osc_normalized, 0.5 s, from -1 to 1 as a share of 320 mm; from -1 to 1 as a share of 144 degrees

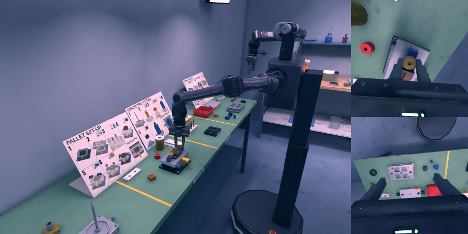R 333 -387 379, 0 0 -100, 0 100 0, 110. L 474 528 104, 0 0 -100, -96 -29 0, 29. Base. Camera -106 1502 766, 49 -78 -39, -85 -52 -2

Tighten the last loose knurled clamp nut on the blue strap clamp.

[0.000, 0.000, 0.000, 0.000, 0.000, 0.000, -1.00, -0.002, 0.001, 0.000, 0.000, 0.000, 0.000, 0.28, 0.000, 0.000, 0.000]
